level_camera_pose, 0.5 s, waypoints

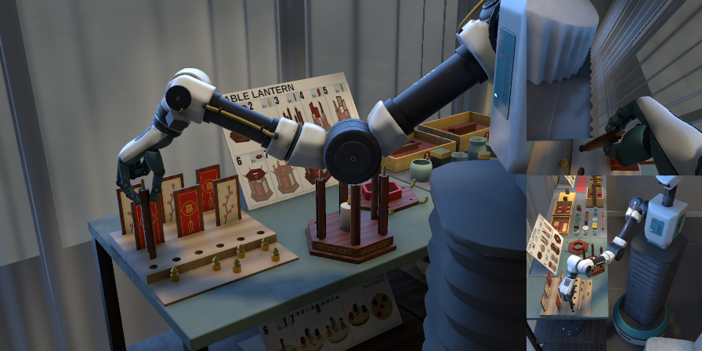R -248 432 1055, 0 100 0, -100 0 -3, 14, tips 15 31 125, 24 59 126, 6 60 125, -9 41 61, -21 40 55. Base. Camera 611, -2 36 93, 100 5 0
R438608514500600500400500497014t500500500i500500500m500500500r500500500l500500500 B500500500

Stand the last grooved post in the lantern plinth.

R469598528501600499417500444001t500505499i499497499m500498499
